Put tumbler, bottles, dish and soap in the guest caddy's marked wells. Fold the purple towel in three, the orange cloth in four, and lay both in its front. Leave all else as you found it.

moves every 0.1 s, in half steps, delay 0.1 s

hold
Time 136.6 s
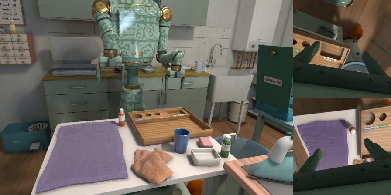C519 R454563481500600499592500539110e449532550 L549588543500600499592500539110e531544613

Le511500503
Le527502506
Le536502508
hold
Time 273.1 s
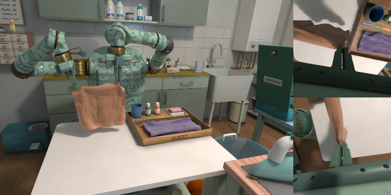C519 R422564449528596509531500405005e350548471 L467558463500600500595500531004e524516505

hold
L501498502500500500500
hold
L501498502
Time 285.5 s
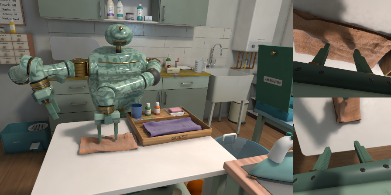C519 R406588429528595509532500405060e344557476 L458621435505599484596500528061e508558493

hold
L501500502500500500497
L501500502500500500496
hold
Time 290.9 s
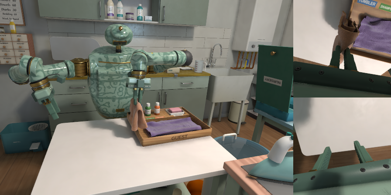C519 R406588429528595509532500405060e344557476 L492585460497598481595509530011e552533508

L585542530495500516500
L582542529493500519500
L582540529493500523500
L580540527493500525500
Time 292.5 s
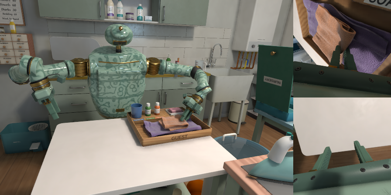C519 R406588429528595509532500405060e344557476 L552615480446576464573564524011e590564571

L500498500500500500500
L498498501
hold
L501500502
L508500504
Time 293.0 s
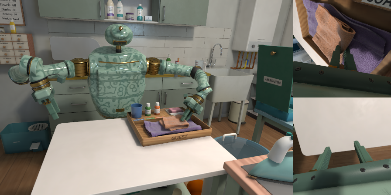C519 R406588429528595509532500405060e344557476 L553616480445575464573564524011e590564571

L512500505
L514498506
L514498506
hold
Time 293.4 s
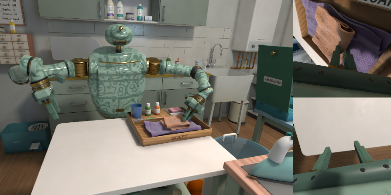C519 R406588429528595509532500405060e344557476 L555616481445575464573564524011e590564572

hold
hold
hold
hold
L500500500
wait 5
L501500502500500500517
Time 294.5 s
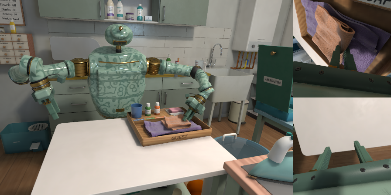C519 R406588429528595509532500405060e344557476 L556616481445575464573564524011e590564572

hold
hold
L500498500
L508492504
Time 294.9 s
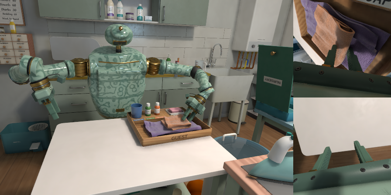C519 R406588429528595509532500405060e344557476 L556616481445575464573564524028e590564572

L521482508
L538464513501500496509
L549440516503500491500
L552420517505500484520
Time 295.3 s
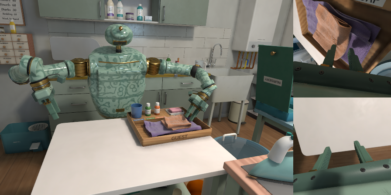C519 R406588429528595509532500405060e344557476 L562611483447577465574563524037e590562574

L547408517508500479500
L542406514509500476513
L538408513509500474500
L533420511508502479506
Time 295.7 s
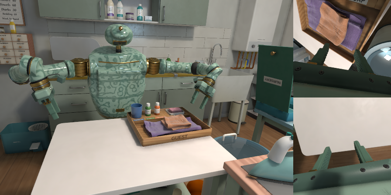C519 R406588429528595509532500405060e344557476 L570594486457585468582551527064e590557575

L524442509505500484500
L514464506503500491500
L505484503
hold
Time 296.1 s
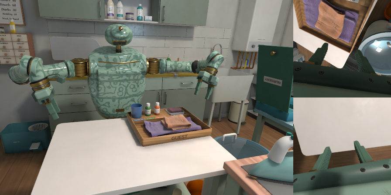C519 R406588429528595509532500405060e344557476 L576581488469591471587539528070e590554572

L500500500
hold
hold
hold
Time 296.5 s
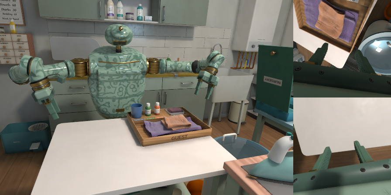C519 R406588429528595509532500405060e344557476 L576581488468591472587539528070e590554572

hold
hold
hold
hold
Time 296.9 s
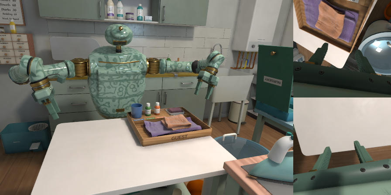C519 R406588429528595509532500405060e344557476 L576581488468591472587539528070e590554572

done
